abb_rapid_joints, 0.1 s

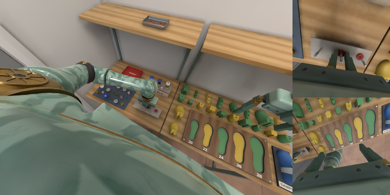R joints 98 55 -93 117 127 -108 96, 405 -242 292, 0 0 -100, 0 -100 0, 110. L joints 47 43 -81 113 80 -98 106, 336 179 46, 0 0 -100, 11 -99 0, 22. Torso joints 434. Base. Head 32 59. Camera 94 36 630, 43 27 -86, 54 -84 0
T_ROB_R: MoveAbsJ [97.7,55.2,-93.3,116.8,127.1,-108.3,96.2], vmax, fine, tool0;
T_ROB_R: g_MoveTo 110.0;
T_ROB_L: MoveAbsJ [46.8,43.3,-80.5,112.6,79.9,-98.2,105.6], vmax, fine, tool0;
T_ROB_L: g_MoveTo 21.9;
Set_torso [434.3];
Set_base [0.0,0.0,0.0];
Set_head [32.5,59.3];

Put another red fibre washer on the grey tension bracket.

T_ROB_L: MoveAbsJ [46.6,43.1,-80.5,112.1,79.5,-97.8,105.2], vmax, fine, tool0;
T_ROB_L: g_MoveTo 13.4;
Set_base [0.1,0.0,0.0];
